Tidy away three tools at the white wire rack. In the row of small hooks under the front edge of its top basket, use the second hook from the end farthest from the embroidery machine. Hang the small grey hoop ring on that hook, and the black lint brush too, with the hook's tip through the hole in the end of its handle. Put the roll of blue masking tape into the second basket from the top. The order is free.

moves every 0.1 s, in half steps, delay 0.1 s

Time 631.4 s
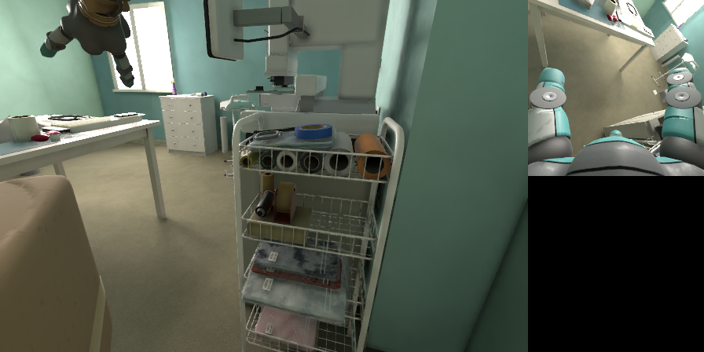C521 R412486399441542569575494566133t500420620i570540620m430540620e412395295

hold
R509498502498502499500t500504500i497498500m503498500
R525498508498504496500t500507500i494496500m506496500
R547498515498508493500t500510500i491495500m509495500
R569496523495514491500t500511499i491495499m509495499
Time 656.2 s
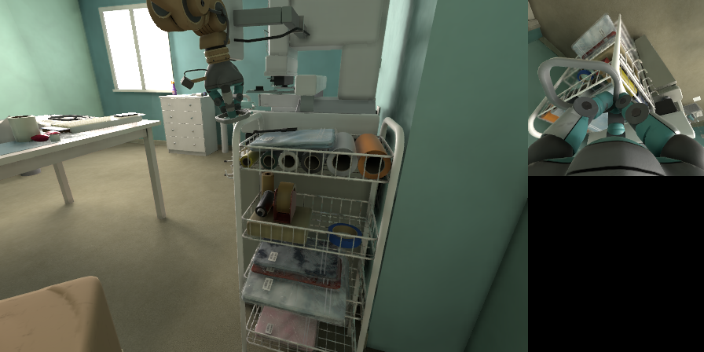C521 R475521427519598509479495598004t500485620i509505620m490506620e424449324

R408538507484446492500
R422544516484446492500
R437550526484446492500
R452554533484446492500
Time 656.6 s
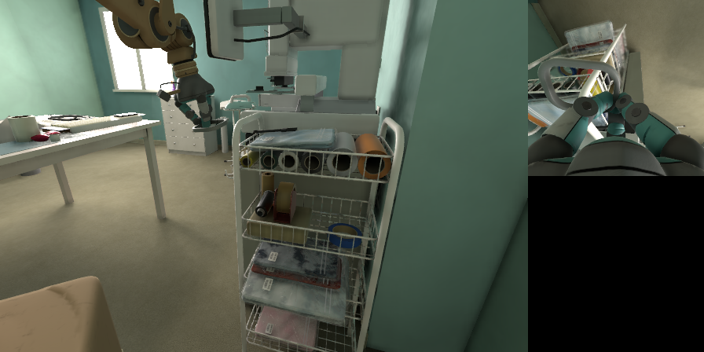C521 R456529429523597506443508582004t500485620i509505620m490506620e418447324

R467558537484446492500
R477564543484444492500
R488570549484444492500
R499574554484446492500
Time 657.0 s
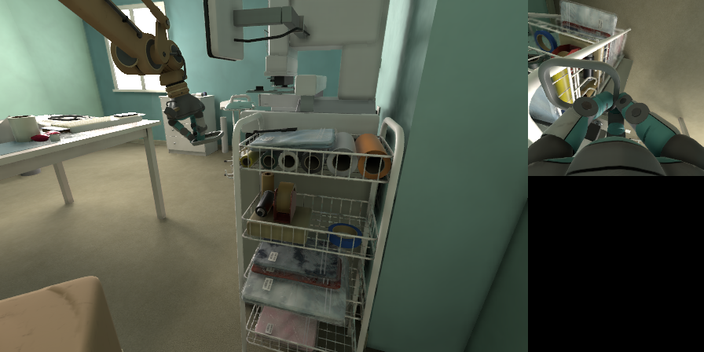C521 R450542437527596505417521552004t500485620i509505620m490506620e416453334

R509576552487454494500
R513572547488462495500
R518560538493474496500
R517548530497484497500
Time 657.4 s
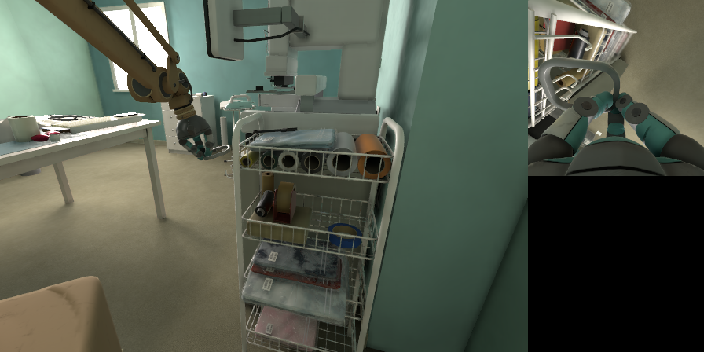C521 R452558448530595505406528521004t500485620i509505620m490506620e418463347

R513534519498492499500
R510522510
R506510505
hold
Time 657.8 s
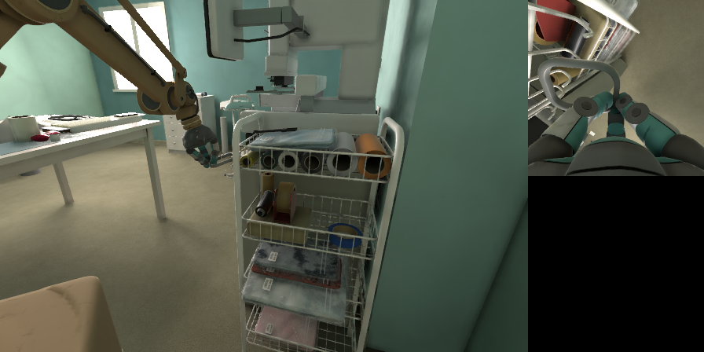C521 R454564451531595505406529516004t500485620i509505620m490506620e420470353

hold
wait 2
R498504496500498500500
R498510490
R499514489500498497500
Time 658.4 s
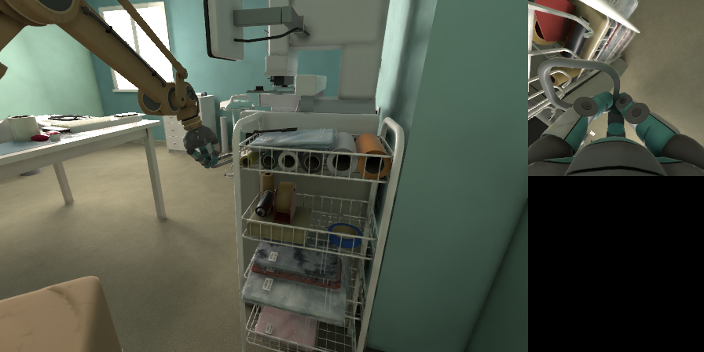C521 R454565451530595505406529515004t500485620i509505620m490506620e420470353

R500516490
R501518493500498497500
R501518496498498496500
R503520497499496494500
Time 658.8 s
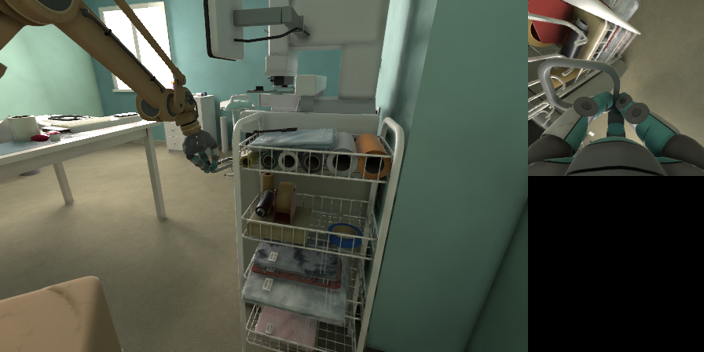C521 R454568449532595505406531514004t500485620i509505620m490506620e420470353

R503522497500496490500
R504524495500496484500
R503526497501496480500
R505528497502496476500
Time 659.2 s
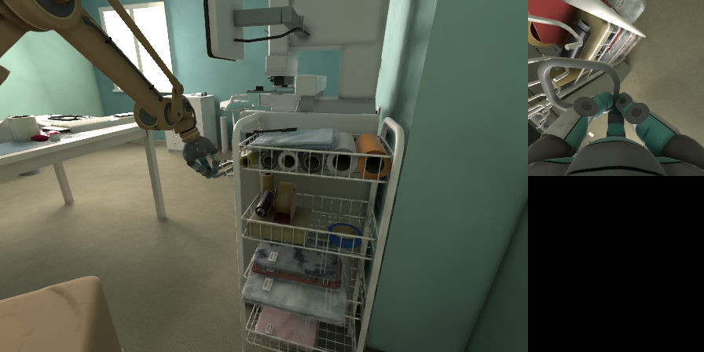C521 R455573449539592506408538511004t500485620i509505620m490506620e419472355

R508526496503496471500
R508524496501496470500
R510524498501496470500
R513524497502496473500
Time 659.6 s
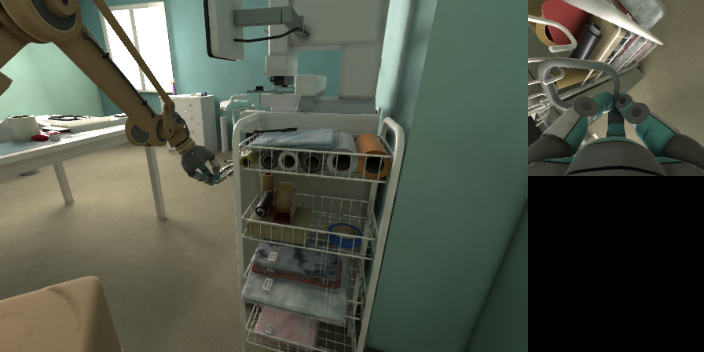C521 R457579448555583509417554509004t500485620i509505620m490506620e416476358

R513524497502496473500
R514522496501498470500
R515520497501498470500
R516518500500498472500
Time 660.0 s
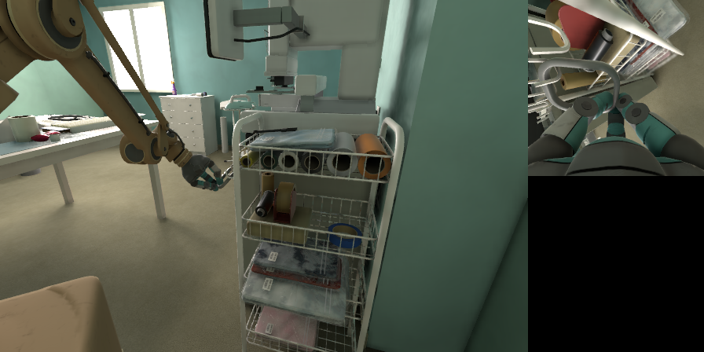C521 R459584447571570512429570508004t500485620i509505620m490506620e414482362

R517518498500498472500
R517518498500498472500
R518516497500498472500
R518514497500500474500
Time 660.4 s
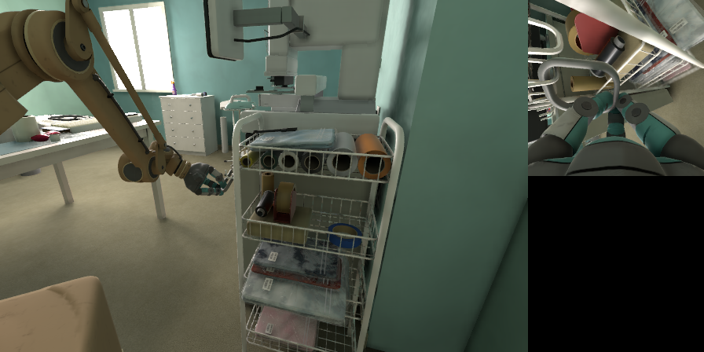C521 R463588447583554513445583508004t500485620i509505620m490506620e413490367

R517512498501500477500
R514510499501500480500
R511508499500500484500
R508504499499500489500
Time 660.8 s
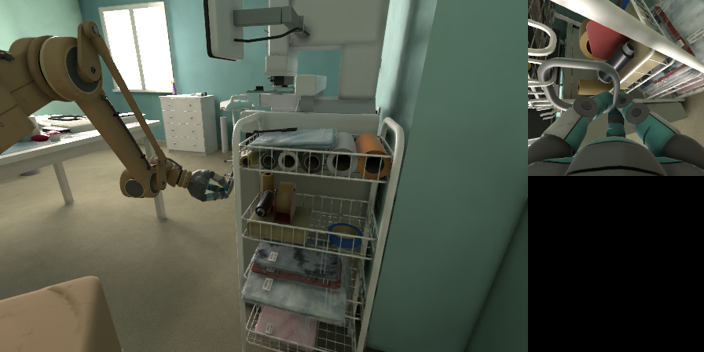C521 R466590447591539514460591508004t500485620i509505620m490506620e413498370

R506502499499500492500
R503502500
hold
hold
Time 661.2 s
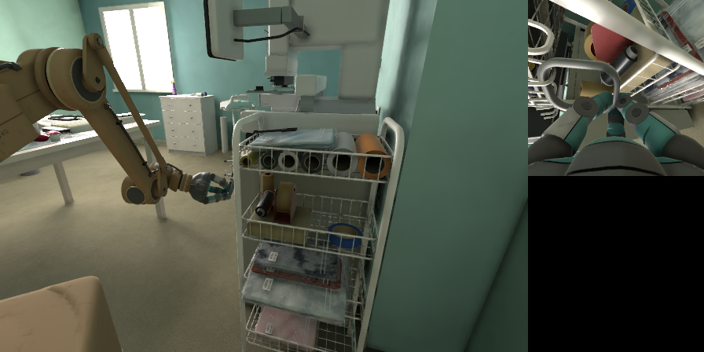C521 R468591447593533514465594507004t500485620i509505620m490506620e413501371

hold
Rt500508495i493496495m507495495
Rt500501500i501500500m501500500
Rt500499500m499500500
hold
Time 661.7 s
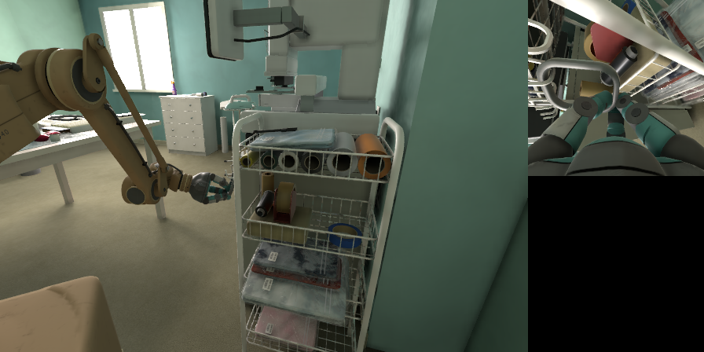C521 R468591447593533514465594507006t500484621i510506620m489506621e413501371

Rt500500499i501501501
Rt500500499i502501501m499500500
Rt500496499i505503503m496502502
Rt500491500i509505502m492504503
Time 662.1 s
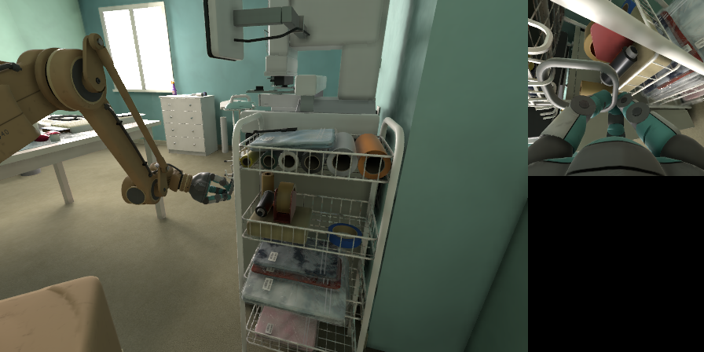C521 R468591447593533514465594507008t500482621i510506620m489507621e413501371

Rt500490498i511506497m491505499
Rt500496499i509505498m494504498
Rt500501499i506503498
Rt500504500i503502501
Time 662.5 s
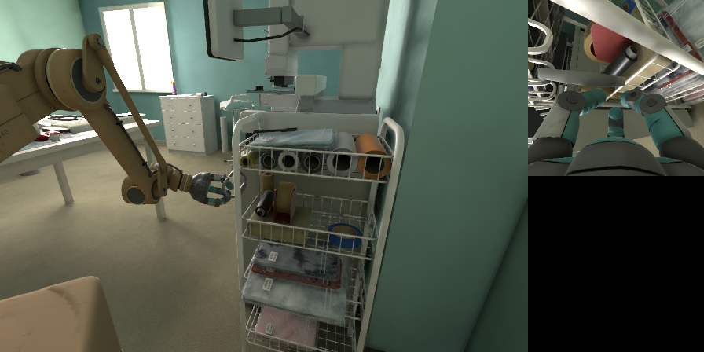C521 R468591447593533514465593507024t500474619i518510619m482510620e413501371

Rm499501500
hold
hold
hold
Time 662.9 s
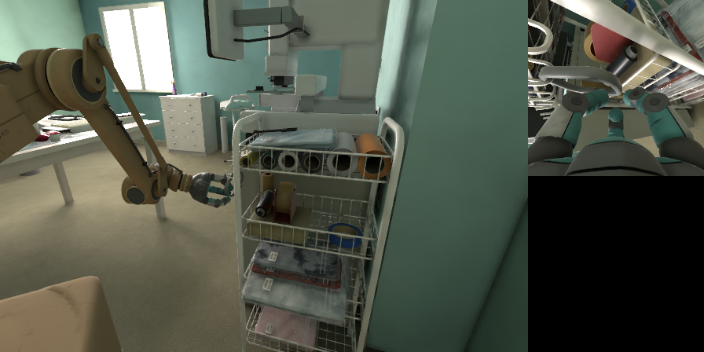C521 R468591447593533514465593507024t500478619i520511620m481511620e413501371

hold
hold
hold
hold
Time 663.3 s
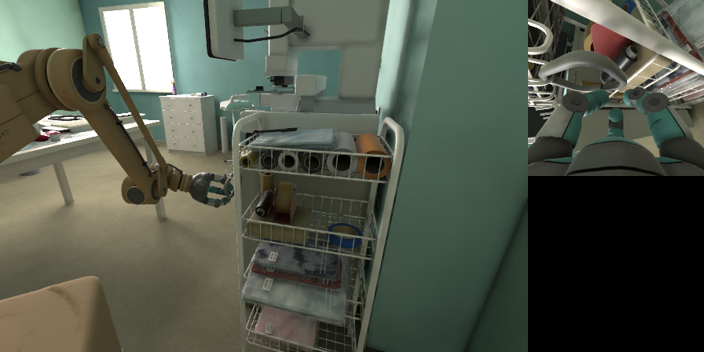C521 R468591447593533514465593507024t500478619i520511620m481511620e413501371

R498498499
R490494497503500500500t500496500i503502500m497502500
R480488496506504502500t500495500i504502500m496502500
R471480494513512503500
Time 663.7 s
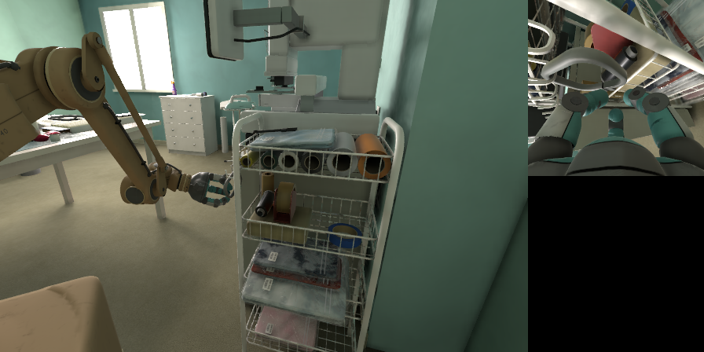C521 R466591447593533514465593509026t500476619i521512620m480512620e412501371

R465474492519518505500t500499500i501501500m499501500
R465466489528526507500t500497500i503502500m497502500
R467458486534534510500t500494500i506503500m494503500
R473452485538538511500t500490500i508505500m491505500
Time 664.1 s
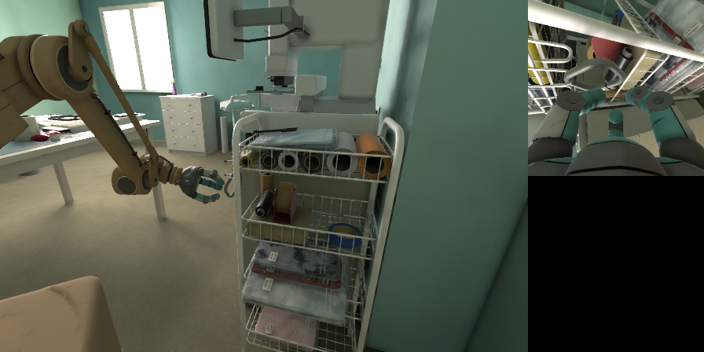C521 R459585445593536506464589529033t500473619i523514620m477513620e408496370

R479450485539540512500i507504500
R487446481541542513500
R491444480541542513500
R497440479542540512500
